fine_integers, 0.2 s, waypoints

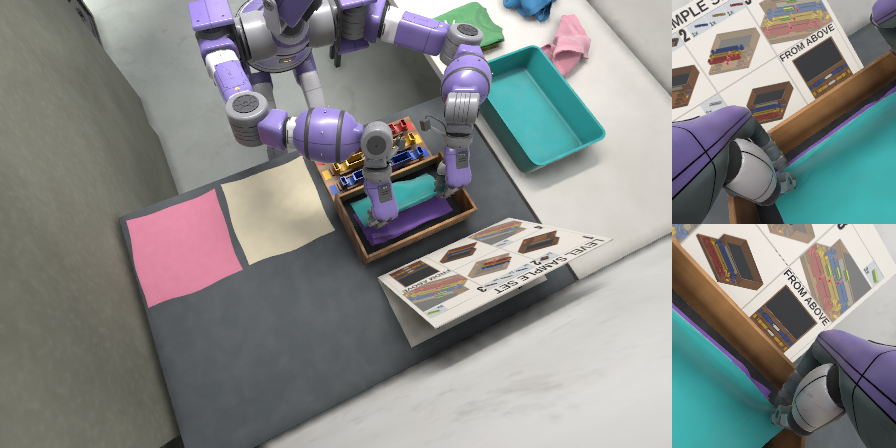R 678 57 89, 7 -25 -97, 99 12 4, 0, tips 14 37 125, 17 50 125, 7 45 63, -10 43 55. L 646 254 78, 4 -14 -99, -100 2 -4, 0, tips 17 -46 122, 17 -60 124, 7 -45 63, -10 -43 56. Base. Camera 916 -158 933, -29 13 -95, 31 95 4
67809,5725,8900,19372,21779,-2042,0,1354,3699,12452,1677,5033,12522,651,4483,6279,-1021,4316,5544,64601,25449,7837,21431,-21923,1944,0,1747,-4621,12241,1718,-5957,12434,655,-4464,6296,-999,-4290,5571,0,0,0

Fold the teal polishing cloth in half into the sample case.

69074,5835,7899,19516,21798,-2249,0,1760,6110,11504,2163,2719,11343,652,4462,6338,-1019,4297,5554,65882,25560,6836,21381,-21879,1863,0,1883,-6864,10985,2021,-3506,11292,656,-4467,6290,-997,-4294,5564,26,-12,-1
